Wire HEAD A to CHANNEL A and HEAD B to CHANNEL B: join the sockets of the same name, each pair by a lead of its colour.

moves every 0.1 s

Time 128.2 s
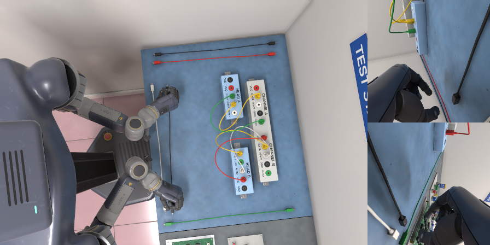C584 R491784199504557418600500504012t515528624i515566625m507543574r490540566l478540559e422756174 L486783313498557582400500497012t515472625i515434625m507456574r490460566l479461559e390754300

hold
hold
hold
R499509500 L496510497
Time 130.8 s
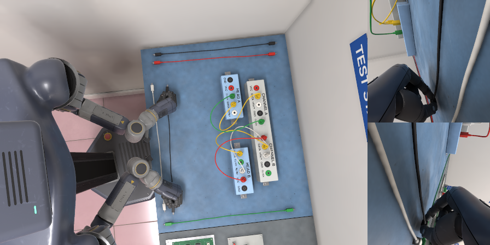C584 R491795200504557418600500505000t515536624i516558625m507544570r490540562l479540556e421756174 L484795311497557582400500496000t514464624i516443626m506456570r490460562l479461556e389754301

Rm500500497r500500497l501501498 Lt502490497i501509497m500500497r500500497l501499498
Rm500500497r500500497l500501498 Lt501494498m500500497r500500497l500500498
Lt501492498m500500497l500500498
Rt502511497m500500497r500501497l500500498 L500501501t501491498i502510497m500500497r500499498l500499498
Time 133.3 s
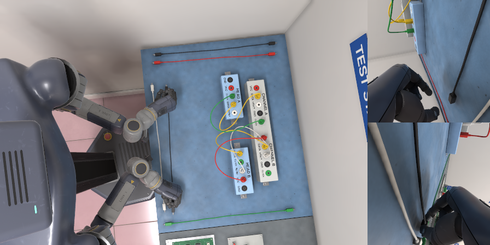C584 R491795200504557418600500505001t515536624i516558625m507545563r490542556l478542551e421756174 L484784311497558582400500496012t515473625i515434625m507457574r490459566l479461559e389754301

L499508501500499500500
L499515503
L500519503500499500500
L500519502500498500500
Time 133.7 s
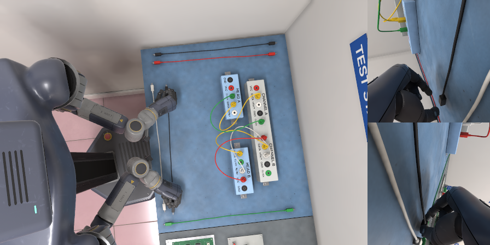C584 R491795200504557418600500505001t515536624i516558625m507545563r490542556l478542551e421756174 L484791312495558582400500494012t515473625i515434625m507457574r490459566l479461559e389754300

L500515501
L499510500500499500500
L499505500
hold
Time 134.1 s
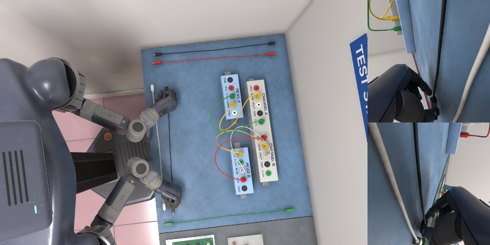C584 R491795200504557418600500505001t515536624i516558625m507545563r490542556l478542551e421756174 L484795313494557582400500493012t515473625i515434625m507457574r490459566l479461559e390754300

hold
Lt500495500i500505500
Lt500494500
Li501506500
Lt501495500i501506500
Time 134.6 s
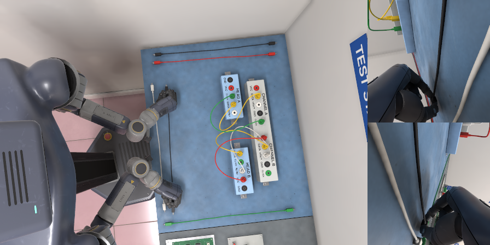C584 R491795200504557418600500505001t515536624i516558625m507545563r490542556l478542551e421756174 L484795313494557582400500493004t515467625i516440626m507457574r490459566l479461559e390754300

Lt500495500i500506500
Lt500495500i500506500
Lt500497499i500504499
Lt501493497i502508497m500500498r500500498l500500499
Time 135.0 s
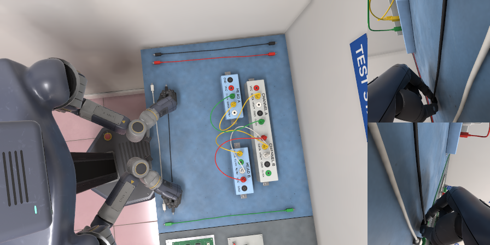C584 R491795200504557418600500505001t515536624i516558625m507545563r490542556l478542551e421756174 L484795313494557582400500493002t515466625i516442626m507457574r490459566l479461559e390754300

Lt501489496i502512495m500500497r500500497l500500497
Lt501488496
L500501499t502487496i502512496m500500497r500500497
Lm500500497r500500497l501499498
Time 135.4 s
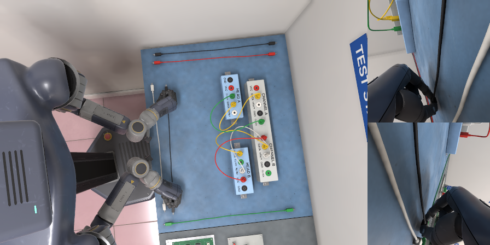C584 R491795200504557418600500505001t515536624i516558625m507545563r490542556l478542551e421756174 L484795313494557582400500493000t514465624i516443626m507456570r490459562l479460556e390754300

Lm500500497l501499498
Lm500500497r500500497l501499498
Lm500500497l500500498
hold
Lm500500497r500499497l500500498
hold
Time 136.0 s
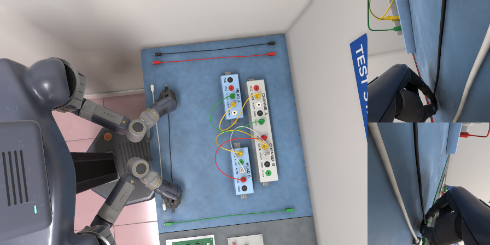C584 R491795200504557418600500505001t515536624i516558625m507545563r490542556l478542551e421756174 L484795313494557582400500493000t515465624i516443626m507456565r490459558l479460553e390754300

hold
R500495499502499501500t502513496i502486495r500501500 L500495499499501500500t503485496i502514495m500499498r500499499l500499499
R501487499504498501500 L500488499497502499500t503485495
R504477500508496500500 L502479497495503498500i502515494r499499499
